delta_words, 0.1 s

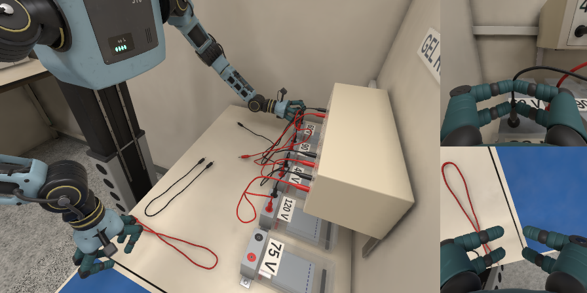R -235 492 227, 13 99 -7, -69 4 -72, 23, tips 19 -20 109, 19 20 109, -19 20 109, -19 -20 109. L 357 469 797, 90 0 -44, -44 0 -90, 0, tips 19 5 107, 19 -6 107, -19 -10 107, -19 10 107. Base. Camera 580, -1 63 78, 100 2 0

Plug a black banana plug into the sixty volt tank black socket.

R right 1 open 1t500500500i500500500m500500500r500500500 L down 6 tipaway 0 open 1t500485485i500522476m500521478r500479478 B500500500
